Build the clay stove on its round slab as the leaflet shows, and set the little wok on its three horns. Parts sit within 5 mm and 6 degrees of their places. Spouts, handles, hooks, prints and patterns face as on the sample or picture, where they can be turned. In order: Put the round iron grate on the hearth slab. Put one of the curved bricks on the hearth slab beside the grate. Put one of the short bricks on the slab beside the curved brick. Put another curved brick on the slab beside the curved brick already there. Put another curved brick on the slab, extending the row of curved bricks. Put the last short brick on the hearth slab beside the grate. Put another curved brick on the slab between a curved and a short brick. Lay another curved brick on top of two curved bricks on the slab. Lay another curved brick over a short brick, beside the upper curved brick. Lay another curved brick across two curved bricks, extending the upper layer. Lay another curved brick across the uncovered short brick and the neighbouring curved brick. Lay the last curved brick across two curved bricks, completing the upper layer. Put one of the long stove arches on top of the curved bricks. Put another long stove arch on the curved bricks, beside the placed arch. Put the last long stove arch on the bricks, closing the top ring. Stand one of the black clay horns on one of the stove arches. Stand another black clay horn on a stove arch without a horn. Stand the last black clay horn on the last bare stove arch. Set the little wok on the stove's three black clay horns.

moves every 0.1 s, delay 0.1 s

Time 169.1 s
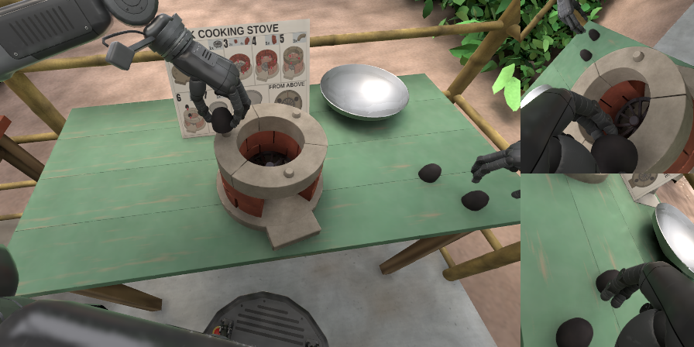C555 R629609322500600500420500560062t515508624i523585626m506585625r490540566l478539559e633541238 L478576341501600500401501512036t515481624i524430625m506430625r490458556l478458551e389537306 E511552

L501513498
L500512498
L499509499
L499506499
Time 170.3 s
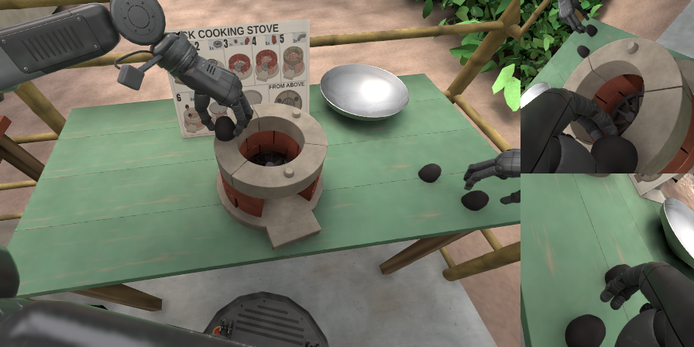C555 R628618321500600499420500560056t515511624i523582626m506581625r490540566l478539559e633543239 L479582341501600503401500512040t515484624i524430625m506429625r490458556l478458551e389539306 E511552

R499519500501500500500t500504500i500495500m500495500 L499496499t500502500i500497500m500497500
R499510499t500504500i500495500m500495500 L499486499t500507500i500491500m500490500r500500503l501502502
Rt500504500i500495500m500495500 L497474500500499500500t500501500i500496500m500495500r500501503l500501502
Rt500504500i500495500m500495500 L487464507500497500500t500505500i500492500m501493500r500502507l501502505
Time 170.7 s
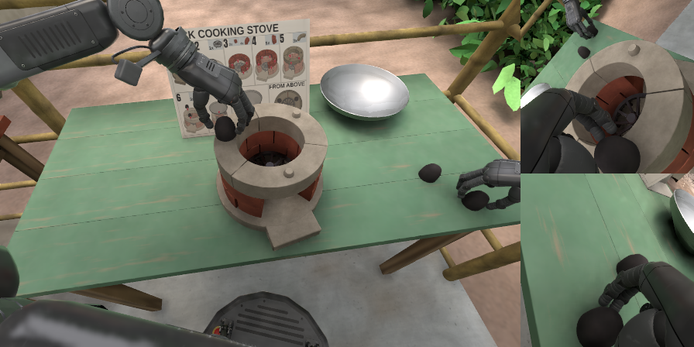C555 R628625321500600500420500560045t515516624i523576626m506575625r490540566l478539559e633546241 L479579341501600503401500512050t515488624i524423625m506422625r490458558l478459552e389538305 E511552

R499498499500500500500t500504500i500494500m500495500 L473461516500495500500t500508500i500490500m501491500l500501503e493488492
Rt500499500i500494500m500495500 L458471525499493500500t500514500i500485500m500485500r500500504e488490488
Rt500505499i500498499m500498499 L448483531499492500500t500513500i500486500m500486500r500500502l500500502
Rt501516497i500495498m500495498r500501498l500500498 L443494534499491500500t500508500m500491500r500500502
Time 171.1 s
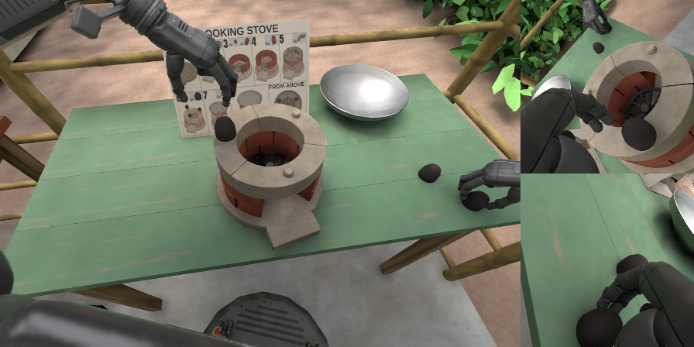C555 R628625322500600500420500560040t515517625i523571626m506571626r490540566l478539559e633546241 L470567346500600502400500506068t515496625i524412626m506412625r490460563l478460556e387534303 E511552

Rt502527494i499491498m500492497r500500497l501500497 L441497535499491500500r500500502
Rt502527493i499488497m499489496r500500497 L441499535499490501500l500500502
R500496499t502526493i498486497m499487496r500500497l501501497 L444499534500491501500r500500501e497499497
R500484499r500500497 L450498530500491501500
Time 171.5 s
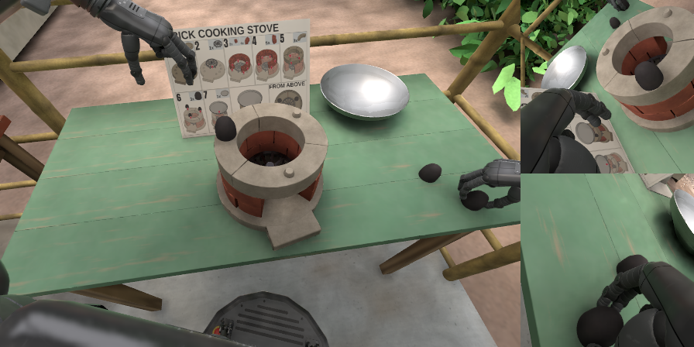C555 R628624321500600500420500560036t515521624i524572625m506571625r490540563l479539556e633546241 L446566361500600500400500492085t515504625i524404626m506404625r490459566l478460558e383536299 E511552

R499470499r500500497l500500498 L457498526500493500500
R493452501r500500497l500500498 L467499519500494501500l501501501
R485441504 L475499515500496501500
R469441509r500501497l500501498 L486498508
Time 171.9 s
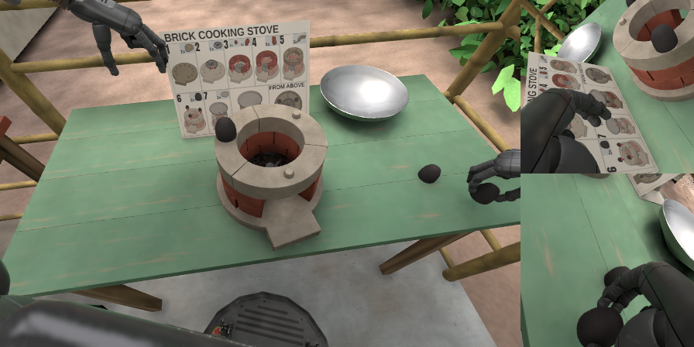C555 R627613322500600500420500560036t516520624i523572625m505571625r490540559l479540553e633544238 L430566371500600500401500483085t515504625i524404626m506404625r490460566l478461560e383536299 E511552

R454450513e499483502 L494499502500499500500
R441460517e496482512 Le499499500
R436466519r499501499l500501499e494481518
R435472519e493484522
